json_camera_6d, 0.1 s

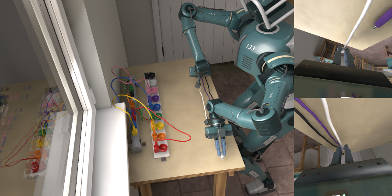R 293 -128 1780, 7 15 99, -100 5 6, 12. L 328 241 1368, 14 99 3, 98 -14 11, 12. Base. Camera 1182, -11 -73 -67
{"right": {"position": [0.293, -0.128, 1.780], "rotation": [0.036, 0.988, -0.149, -0.997, 0.045, 0.060], "gripper": 0.012}, "left": {"position": [0.328, 0.241, 1.368], "rotation": [-0.108, -0.013, 0.994, 0.984, -0.141, 0.105], "gripper": 0.012}, "base": [0.000, 0.000, 0.000]}

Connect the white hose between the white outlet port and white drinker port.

{"right": {"position": [0.289, -0.148, 1.765], "rotation": [-0.069, 0.968, -0.241, -0.994, -0.044, 0.105], "gripper": 0.000}, "left": {"position": [0.322, 0.221, 1.355], "rotation": [-0.247, -0.078, 0.966, 0.958, -0.166, 0.232], "gripper": 0.000}, "base": [0.000, 0.000, 0.000]}
